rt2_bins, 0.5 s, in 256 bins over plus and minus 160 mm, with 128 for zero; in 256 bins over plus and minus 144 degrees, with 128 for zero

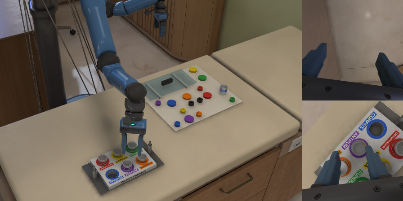R 96 -881 876, -19 -46 -87, -93 38 0, 48. L 529 67 816, 0 0 -100, 0 100 0, 94. Base. Camera -171 -1821 1925, 26 73 -63, 95 -30 4

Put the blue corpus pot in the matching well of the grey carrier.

0 220 184 133 128 128 131 124 128 128 128 128 128 128 0 128 128 128
